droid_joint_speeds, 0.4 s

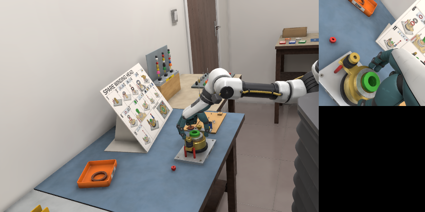R joints -7 31 112 24 -66 10, 418 -355 74, -1 -1 -100, 100 2 -1, 66, tips 15 6 124, 24 87 126, 7 88 125, -10 40 64, -21 39 58. Torso joints 440. Base. Camera 344 560 567, 19 -91 -37, -98 -15 -13

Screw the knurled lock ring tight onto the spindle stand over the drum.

[0.18, 0.39, -0.26, 1.31, -0.03, -1.52, 0.31, 0.000, 0.000, 0.000, 0.000, 0.000, 0.000, 0.000, 0.000, 0.000, 0.000, 0.002, 0.004, -0.001, 0.000, 0.002, 0.000, 0.000, 0.000, 0.000]
